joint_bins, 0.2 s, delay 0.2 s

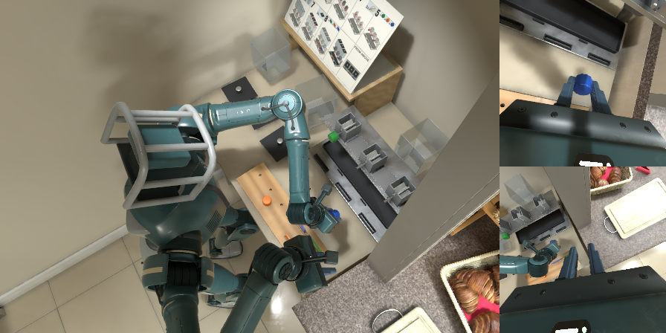R joints 152 57 -110 115 -70 81 42, 420 -216 443, 56 14 -82, 25 -97 1, 20. L joints 103 4 -112 99 -111 84 136, 477 -1 132, 51 22 -83, 57 -81 14, 30. Torso joints 359. Base. Camera 342 -406 1392, -9 42 -90, 99 -1 -11

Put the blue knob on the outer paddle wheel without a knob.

128 128 128 128 128 128 128 47 130 115 117 112 115 134 122 0 128 128 128 128
